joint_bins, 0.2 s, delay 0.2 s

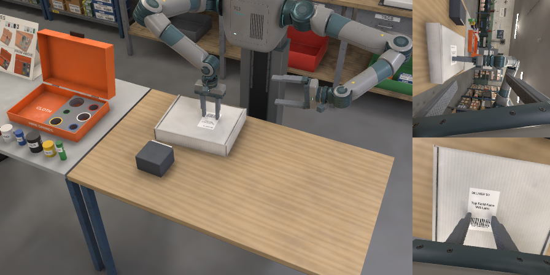R joints 106 13 -121 110 -83 60 86, 513 -11 881, 0 0 -100, 9 -100 0, 52. L joints 55 84 -71 115 -8 53 1, 462 267 1065, 9 -99 -11, 22 -9 97, 128. Torso joints 692. Base. Camera 1958 737 2183, -66 -35 -66, -45 89 -3

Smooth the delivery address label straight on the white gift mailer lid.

128 128 128 126 129 128 126 104 128 128 128 128 128 128 128 254 128 128 128 128
